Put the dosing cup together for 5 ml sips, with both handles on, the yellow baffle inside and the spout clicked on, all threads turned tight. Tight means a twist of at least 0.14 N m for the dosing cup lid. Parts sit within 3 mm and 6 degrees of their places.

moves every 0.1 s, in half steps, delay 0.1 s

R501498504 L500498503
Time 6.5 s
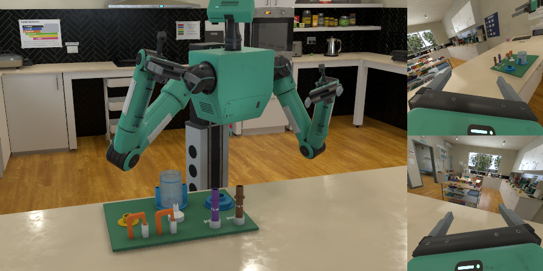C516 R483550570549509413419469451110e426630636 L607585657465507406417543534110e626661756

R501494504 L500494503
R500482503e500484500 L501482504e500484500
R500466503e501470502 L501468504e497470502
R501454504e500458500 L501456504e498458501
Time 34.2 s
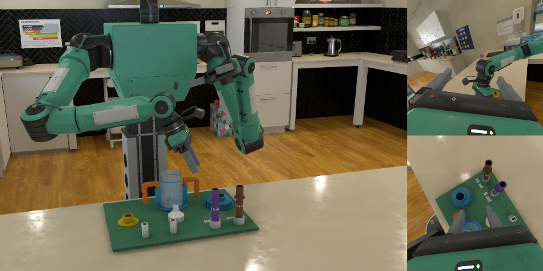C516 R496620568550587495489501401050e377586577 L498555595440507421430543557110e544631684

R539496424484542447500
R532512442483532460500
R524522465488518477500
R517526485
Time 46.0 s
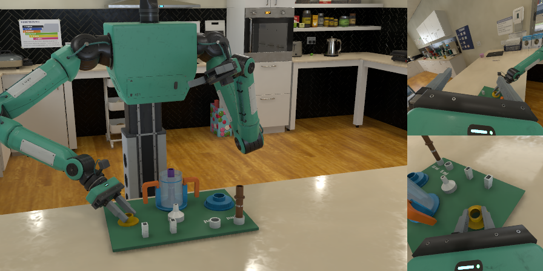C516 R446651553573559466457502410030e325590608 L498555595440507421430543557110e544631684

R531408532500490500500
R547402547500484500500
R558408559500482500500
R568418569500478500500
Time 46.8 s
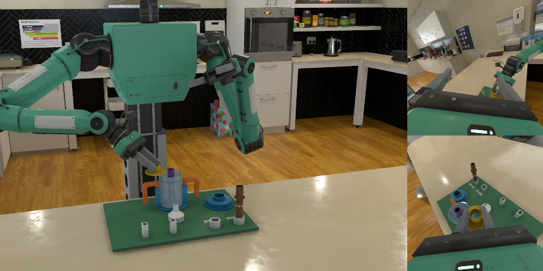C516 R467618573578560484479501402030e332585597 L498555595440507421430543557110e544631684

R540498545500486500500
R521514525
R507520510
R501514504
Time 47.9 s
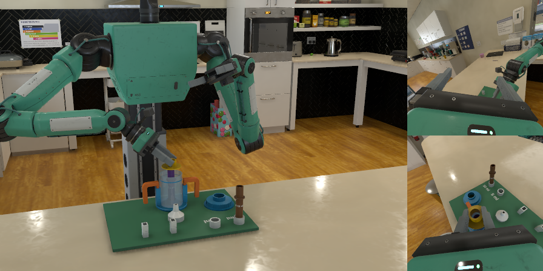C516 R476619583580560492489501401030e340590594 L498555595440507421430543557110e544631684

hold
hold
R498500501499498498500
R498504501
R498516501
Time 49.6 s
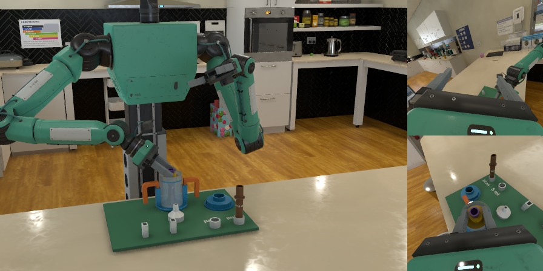C516 R476629583580559493490501401034e339593597 L498555595440507421430543557110e544631684

R497488502
R488470504
R486458505501496502500e488468487
R490458507501490504500e498460477
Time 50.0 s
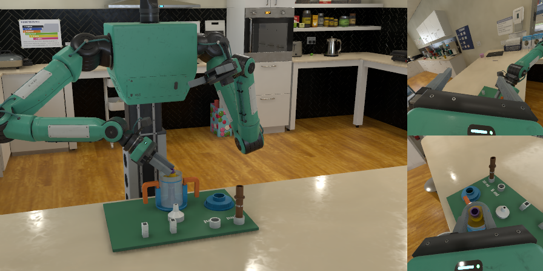C516 R474625583580559493490501400034e338591597 L498555595440507421430543557110e544631684

R509466508499476516532e525458457
R533478511499454528500e572460432
R552488514496436538500
R561496515491428542500
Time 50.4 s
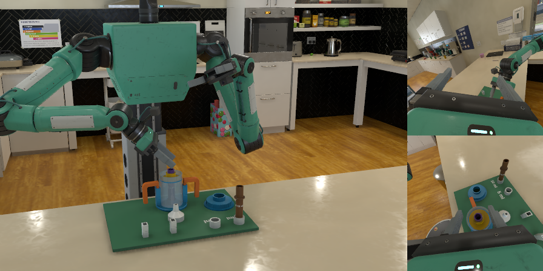C516 R478619584570570511515501401066e344583588 L497555595440507420430543557110e544631684

R562502514484426542500
R561508512479426538500
R560516508473426535500
R561522502468426531500
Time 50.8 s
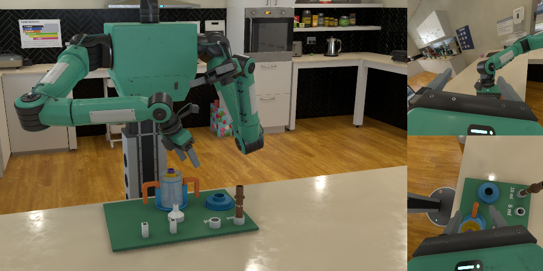C516 R491621586534589530565501424066e375576573 L498555595440507421430543557110e544631684

R565530497463426527500
R568540495459426522500
R564556495462434516500
R551572495469446508500
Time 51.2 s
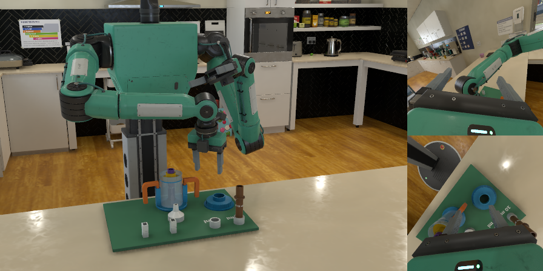C516 R506629586503599514595502469066e408568571 L498555595440507421430543557110e544631684

R534570495478464504500
R513556498490484500500
R500534500496496498500
hold
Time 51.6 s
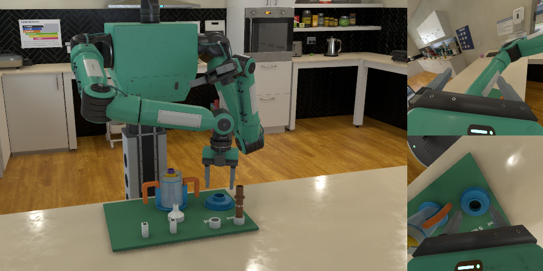C516 R512643585498600501600502491066e421570575 L498555595440507421430543557110e544631684

hold
R498498501
hold
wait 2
R496498501
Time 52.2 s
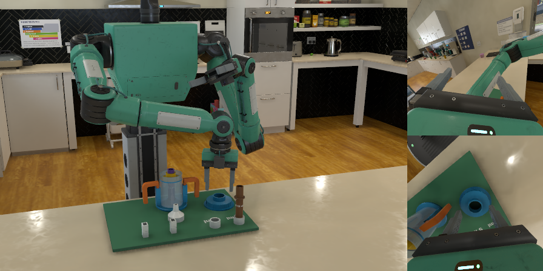C516 R512644585498600501600502491066e421571575 L498555595440507421430543557110e544631684

hold
hold
hold
R497506502502498499500
R498516504500498497500
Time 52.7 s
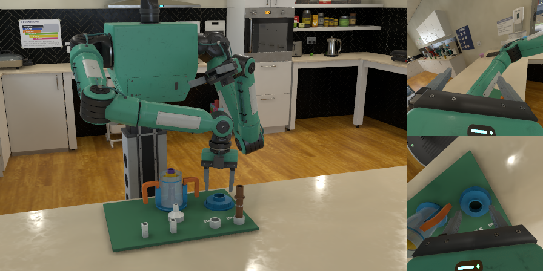C516 R512644585499600501600501491066e421571575 L498555595440507421430543557110e544631684

R498524501
R498526501
R498522501
R498514504
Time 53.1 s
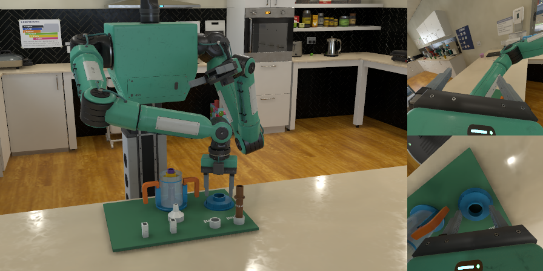C516 R512649585500600501600500492066e421573576 L498555595440507421430543557110e544631684

R498506501
hold
R498498501
R497498502500500500471
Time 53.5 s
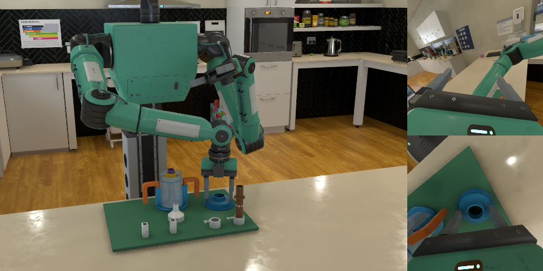C516 R512651585500600501600500492066e421575577 L498555595440507421430543557110e544631684

hold
hold
R498498501
hold
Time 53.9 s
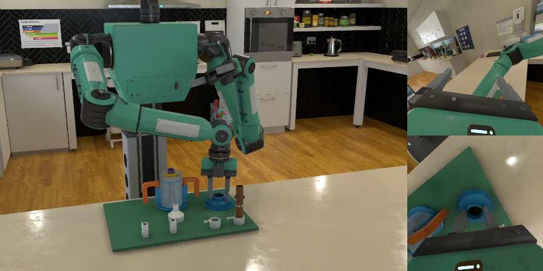C516 R512651585500600501600501492040e421575577 L498555595440507421430543557110e544631684

hold
R498476501500498500495
R496448501500496500500
R484414502500484500500
R471390501500468500500 L497502502502500499460
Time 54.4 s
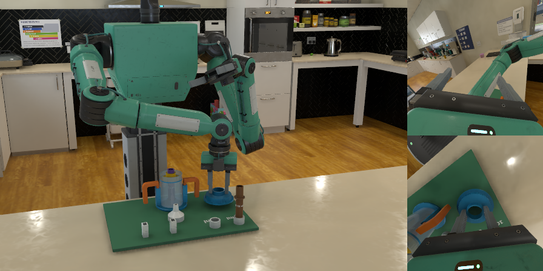C516 R511644585500600501600501495040e420572576 L498555595440507421430543557110e544631684

R450386500500448500500 L500518500509504498460
R434398499501428502500 L503542498519508499460
R426420497501418502500 L508578494530514497464
R424440499501414502500 L512610493541520495500e534492529
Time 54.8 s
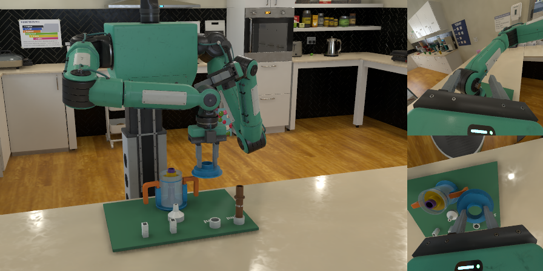C516 R500621584500600500593500537040e410558570 L499561595436515424433538564057e546631685

R424458499501412502500 L512628493544526492500e532490526
R423474497501412504500 L511628494540528493500e527490520
R425490496500416503500 L506626495535526494500e521492515
R429502498501420502500 L505626496532524493500e513494508
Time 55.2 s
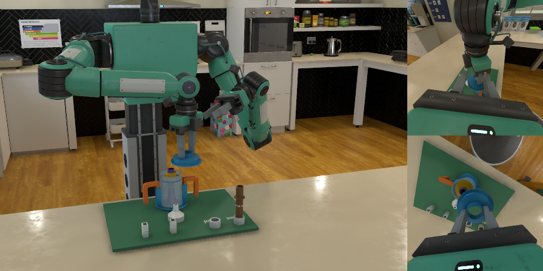C516 R484614584499600500551501586040e395551567 L502589593425538446449519584040e553629691

R443516500501436502500 L500624497527524493500e507498502
R460528500500456500500 L498624497521522495500e499502498
R481534501500476500500 L495622496516520495500e492506499
R494532502 L490616497512516496500e486506498
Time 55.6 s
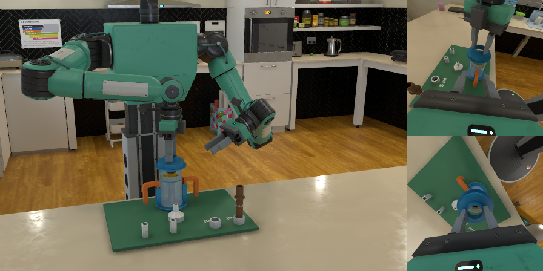C516 R474618583499600500512500599040e383551567 L502616592419549467465504593040e554629693

R500520503 L486598498508510497500e483508500
L483576497e481510501
L478548494e482508496
L475524493e484506492
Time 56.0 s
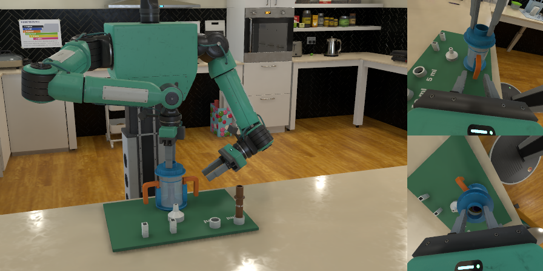C516 R473622583499600500510500599040e383553567 L498636591418552475471500596040e551631694

R498498501 L483508497502500499500e490502490
hold
hold
hold
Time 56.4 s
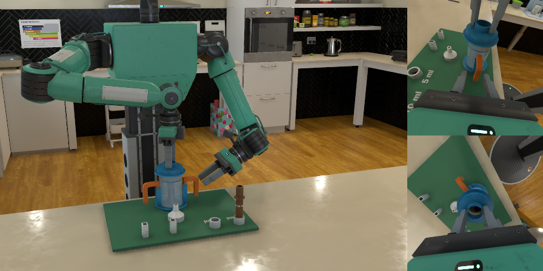C516 R473622583499600500510500599040e383553567 L496638590418552476471499596040e549632693

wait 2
R500498503
L498496504
hold
R500498503
hold
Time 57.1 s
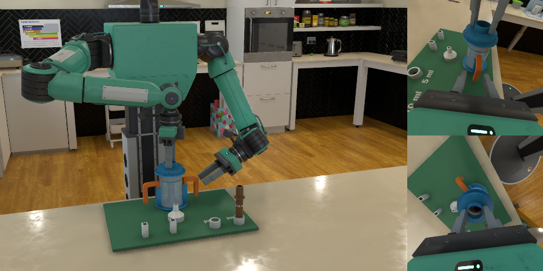C516 R474622583499600500511500599040e383553567 L496637590418552476471499596040e549632694

hold
R501500504 L491502504499494498500
R502504506499500498500 L483506507499486498500
R499510506 L477506509500484500500
R498514504 L478506507500486500500
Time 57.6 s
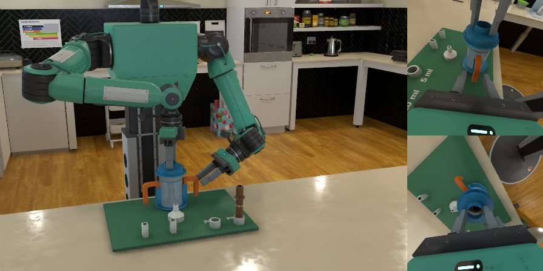C516 R474623584500600500511500599040e383554567 L494638591420553470465500594040e547633696

R498514501 L472514499499490498500
R498514501 L467520489
L464524485
L465522486
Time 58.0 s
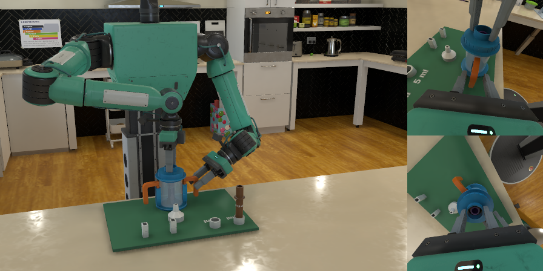C516 R474626584500600500511500599040e383555567 L487642590423553465459500591040e543635699

L473516490
L482510496
L492504499
hold
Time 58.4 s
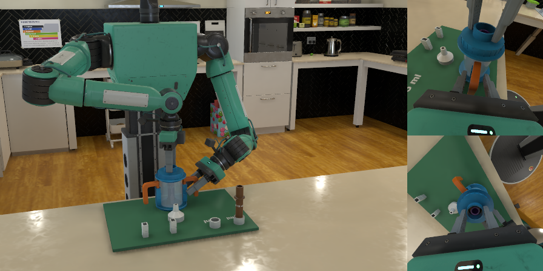C516 R474626584500600500511500599040e383556567 L482645587423553466460500591040e540636696

hold
L501498502500500500460
hold
hold
hold
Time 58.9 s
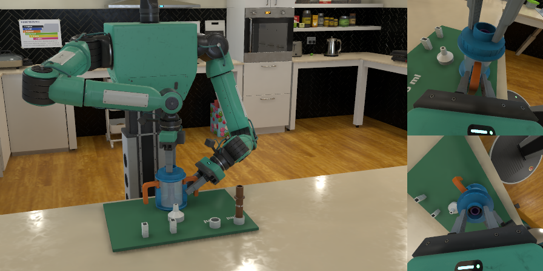C516 R474626584500600500511500599040e383556567 L482645587423553465459500591018e539636696

hold
hold
R500500500499534498500
R500500500499572498500
R500500500499598498500
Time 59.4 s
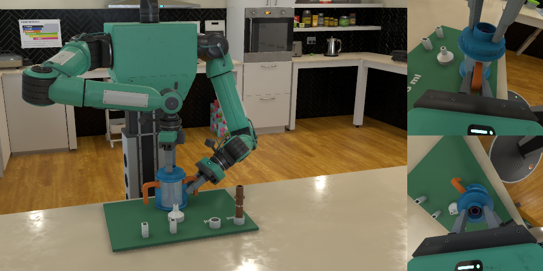C516 R474626584500600500520500598040e383556568 L482645587423553465459500591018e539636696

R501500502499608498500
R500500503499612498500
R500500503499614498500
R500500503499616498500
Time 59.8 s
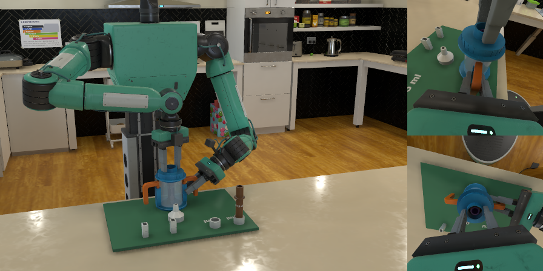C516 R474626584499600500583501556040e383560568 L482645587423553465459500591018e539636696

R500500503499614498500
R502500503499614498500
R502500503499614498500
R502500503498614497500
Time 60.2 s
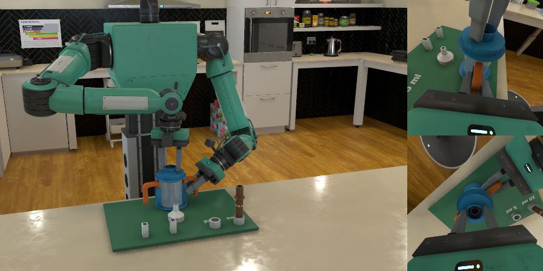C516 R473626584499600500597501475040e382564569 L482645587423553465459500591018e539636696

R502500503498614497500
R502502503499614496500
R502502503498614497500
R502502503498614497500
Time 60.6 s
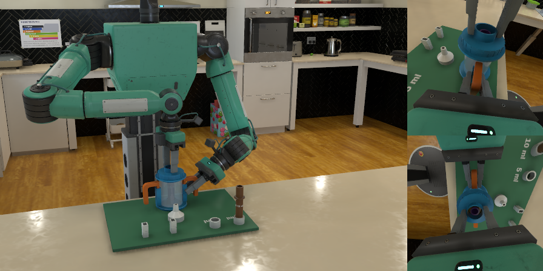C516 R473626584499600501544501410040e382570571 L482645587423553465459500591018e539636697

R504500502498614497500
R504502502499616498500e500522507
R501502502499614498500 Le492502496
R501502502499614498500
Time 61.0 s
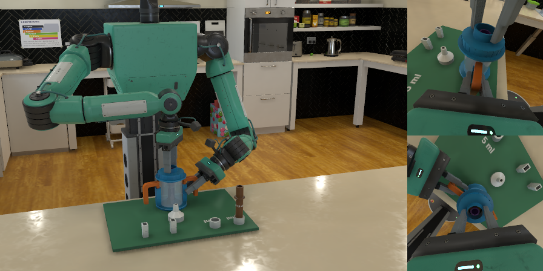C516 R473626584500600501462501408040e381575572 L482645587423553465459500591018e539636697

R501502502497614500500
R503502500497614500500
R503502500497612500500
R501502502499598498500
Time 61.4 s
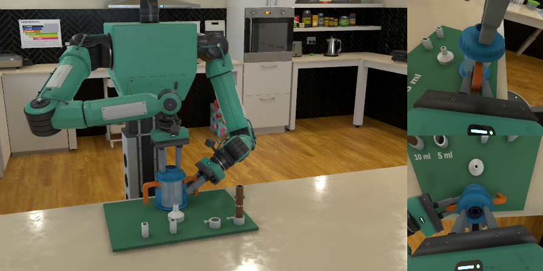C516 R474626584500600501405500468040e381580574 L482645587423553465459500591018e538636697

R501502502499578498517
R501502502499546498500
hold
hold
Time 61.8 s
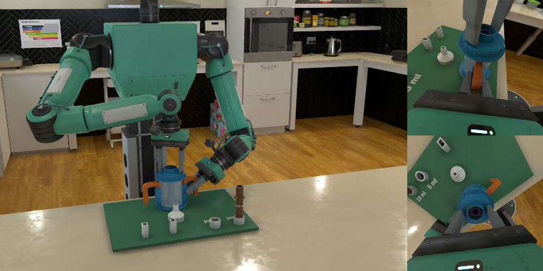C516 R474627584501600500403501524057e382585576 L482645587423553465459500591018e538636696

R500496503500494500500
R498494501500466500500
R498494501500432500500
R500496503500408500500
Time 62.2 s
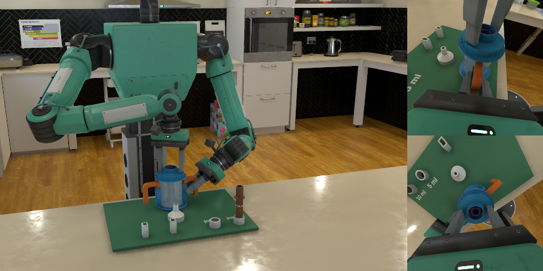C516 R474626584501600500401501515057e382585576 L482645587423553465459500591018e538636696

R500498503500396500500
R498498501500392503500
R498496501500392503500
R500498503500392500500
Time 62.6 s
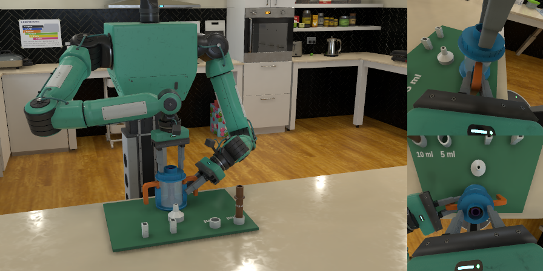C516 R474626584500600500417500445057e381579574 L482645587423553465459500591018e538636696

R498498501502392499500
R498498501501390502500
R498498501501390502500
R500498503500390500500
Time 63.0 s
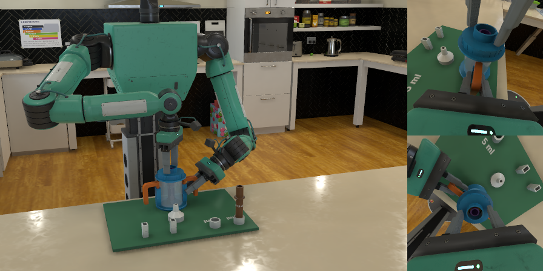C516 R474626584500600501483501401057e381573572 L482645587423553465459500591018e538636696

R500498503500390500500
R500498503501392502500
R501498502501392502500
R500498500500390500500
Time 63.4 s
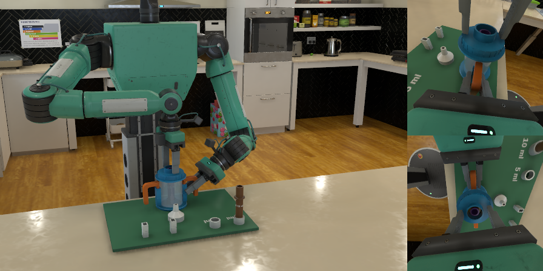C516 R474626584499600501560501420057e382568570 L482645587423553465459500591018e538636696

R498498501500390500500
R500498503501390502500
R500498503501390502500
R500498503500392500500
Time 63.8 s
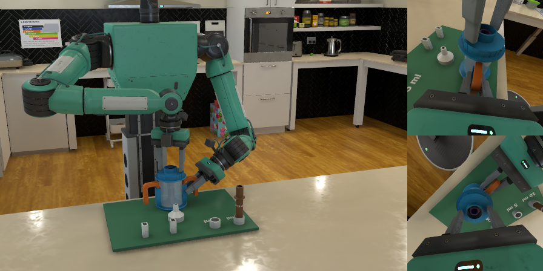C516 R474626584499600500599501489057e382564569 L482645587423553465459500591018e538636696

R498498501500394500500
R498498501500406503500
R501498502498426501500
R500498503500458500500
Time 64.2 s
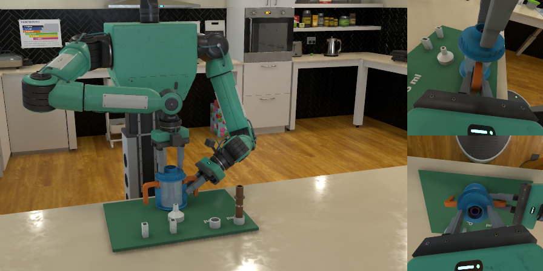C516 R474626584499600500579501561057e383560568 L482645587423553465459500591018e538636696

hold
R498498501500498500500
hold
hold
R500498503502500499500
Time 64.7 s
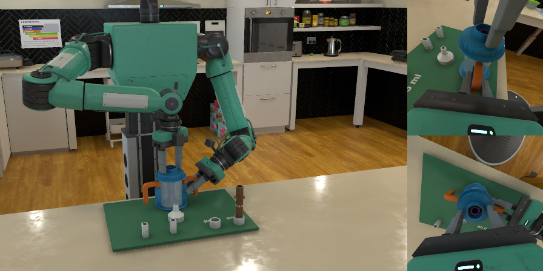C516 R474626584500600500566501575057e383559568 L482645587423553465459500591018e538636697

R498500504504500499480
hold
R500498503500500500500
hold
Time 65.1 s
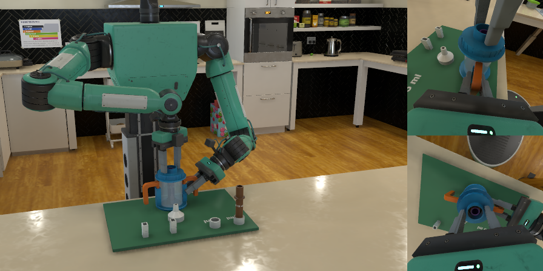C516 R474626584500600502566499575040e382560568 L482645587423553465459500591018e538636696

R500498503499506498495
R498498501499534498500
R498498501500568500500
R500498500500594500500
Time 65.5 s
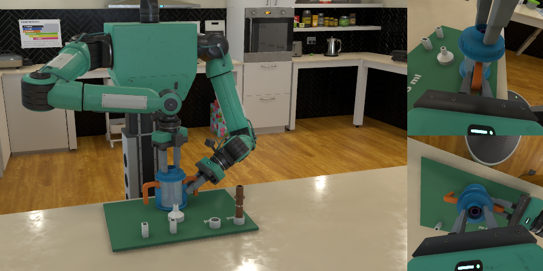C516 R474626584500600501574499568040e382560568 L482645587423553465459501591018e538636696

R500498503499606498500
R500498503499610498500
R500498503499612498500e500514503
R500498500499614498500
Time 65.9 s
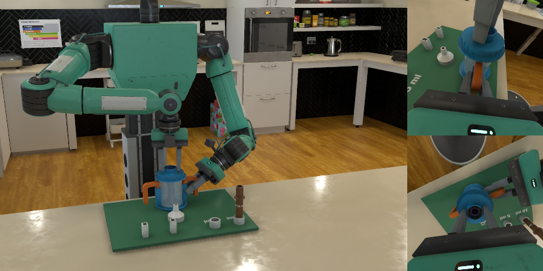C516 R473626584501600501600499499040e381564569 L482645587423553465459501591018e538636697

R498498501499612498500
R500498503496612498500
R500498503497612500500
R501500502499612498500
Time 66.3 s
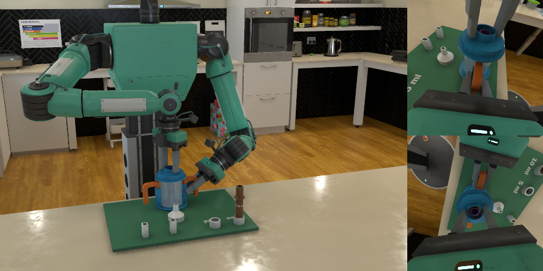C516 R473627584501600500566500425040e381568570 L482645587423553465459501591018e538636696

R500500500498612497500
R500498503496612498500
R500498503496612498500
R501500502497612500500
